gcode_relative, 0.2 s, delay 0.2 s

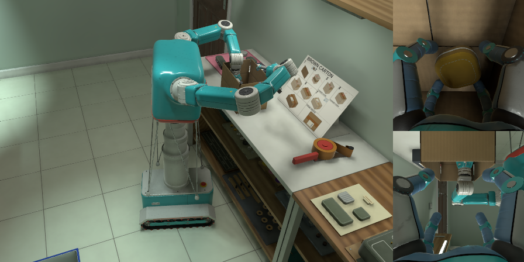R 452 -123 281, -18 79 -58, -78 24 58, 85, tips 0 -49 123, 49 0 123, 0 49 123, -49 0 123. L 358 154 20, 0 0 -100, -52 -85 0, 74, tips 0 44 123, 44 0 123, 0 -43 123, -43 0 122. Base. Camera -42 -1612 1112, 8 78 -61, 100 -9 2

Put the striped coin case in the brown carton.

T1 G91 G1 X0.0 Y0.0 Z0.0 A0.0 B0.0 C0.0 S86.3
T2 G91 G1 X2.0 Y-1.0 Z32.9 A0.0 B0.0 C0.0 S75.1
